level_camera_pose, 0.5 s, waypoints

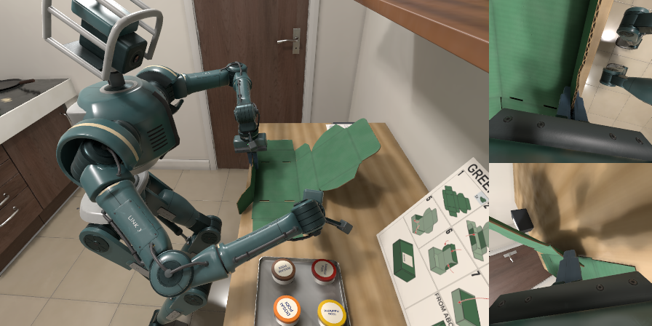R 163 584 593, 26 62 74, -18 79 -59, 0. L -1 603 849, 10 99 -1, -99 10 10, 3. Base. Camera 1417, -4 57 82, 100 6 0
R541646398526562574482579441000 L500651462510599499401510510003 B500500500

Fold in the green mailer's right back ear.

R532642410544563564465578448000 L500651461520598496403520512000
